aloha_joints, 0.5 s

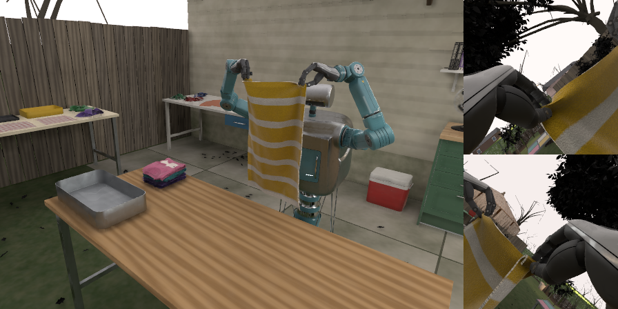R joints 133 50 -68 88 115 -46 1, 510 -143 1438, 49 62 -61, 38 48 79, 1, tips 17 42 122, 20 58 125, 4 58 124. L joints 117 35 -35 100 65 -79 31, 507 138 1438, 67 -38 -64, -55 32 -77, 0, tips 16 -42 123, 21 -57 126, 4 -56 125. Torso joints 245. Base. Camera 1604 689 1576, -72 -60 -34, -64 77 2
[2.046, 0.612, -0.606, 1.742, 1.129, -1.381, 0.547, 0.00, 0.016, -0.042, 0.123, 0.021, -0.057, 0.126, 0.004, -0.056, 0.125, 2.327, 0.881, -1.191, 1.534, 2.005, -0.810, 0.026, 0.01, 0.017, 0.042, 0.122, 0.020, 0.058, 0.125, 0.004, 0.058, 0.124, 0.245, 0.000, 0.000, 0.000]

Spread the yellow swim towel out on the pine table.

[2.046, 0.611, -0.605, 1.741, 1.130, -1.381, 0.546, 0.00, 0.017, -0.052, 0.119, 0.021, -0.046, 0.121, 0.005, -0.052, 0.123, 2.327, 0.881, -1.191, 1.533, 2.006, -0.811, 0.025, 0.00, 0.017, 0.050, 0.119, 0.020, 0.049, 0.122, 0.004, 0.054, 0.123, 0.245, 0.002, 0.001, 0.000]
